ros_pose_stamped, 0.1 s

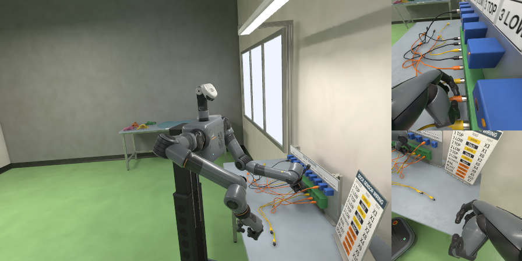R 424 -450 194, -38 17 -91, 89 34 -31, 12, tips 18 26 107, 26 66 109, 6 44 75, -13 40 67. L 599 249 65, 52 10 -85, 66 -68 32, 0, tips 13 -37 107, 25 -57 111, 6 -44 64, -13 -42 57. Base. Camera 687 -1325 849, -46 86 -22, 89 45 -9
right_pose: {position: {x: 0.4237, y: -0.4499, z: 0.1943}, orientation: {x: -0.574, y: -0.791, z: 0.042, w: 0.208}}
right_gripper: {position: 0.0122}
right_thumb: {thumb_x: 0.0176, thumb_y: 0.0263, thumb_z: 0.1075}
right_index: {index_x: 0.0257, index_y: 0.0663, index_z: 0.1086}
right_middle: {middle_x: 0.0056, middle_y: 0.0436, middle_z: 0.0751}
right_ring: {ring_x: -0.0131, ring_y: 0.0404, ring_z: 0.0669}
left_pose: {position: {x: 0.5986, y: 0.2485, z: 0.0645}, orientation: {x: 0.876, y: 0.397, z: 0.266, w: 0.062}}
left_gripper: {position: 0.0000}
left_thumb: {thumb_x: 0.0125, thumb_y: -0.0367, thumb_z: 0.1072}
left_index: {index_x: 0.0248, index_y: -0.0568, index_z: 0.1107}
left_middle: {middle_x: 0.0056, middle_y: -0.0445, middle_z: 0.0645}
left_ring: {ring_x: -0.0135, ring_y: -0.0422, ring_z: 0.0568}
base: {forward: 0.0000, left: 0.0000, turn_left: 0.000}

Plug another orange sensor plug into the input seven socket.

right_pose: {position: {x: 0.4241, y: -0.4501, z: 0.1940}, orientation: {x: -0.574, y: -0.791, z: 0.042, w: 0.208}}
right_gripper: {position: 0.0125}
right_thumb: {thumb_x: 0.0175, thumb_y: 0.0263, thumb_z: 0.1074}
right_index: {index_x: 0.0257, index_y: 0.0667, index_z: 0.1085}
right_middle: {middle_x: 0.0056, middle_y: 0.0437, middle_z: 0.0743}
right_ring: {ring_x: -0.0131, ring_y: 0.0404, ring_z: 0.0676}
left_pose: {position: {x: 0.5977, y: 0.2473, z: 0.0654}, orientation: {x: 0.878, y: 0.393, z: 0.268, w: 0.063}}
left_gripper: {position: 0.0061}
left_thumb: {thumb_x: 0.0155, thumb_y: -0.0277, thumb_z: 0.1082}
left_index: {index_x: 0.0258, index_y: -0.0649, index_z: 0.1087}
left_middle: {middle_x: 0.0056, middle_y: -0.0445, middle_z: 0.0715}
left_ring: {ring_x: -0.0135, ring_y: -0.0392, ring_z: 0.0639}
base: {forward: 0.0001, left: 0.0000, turn_left: 0.000}
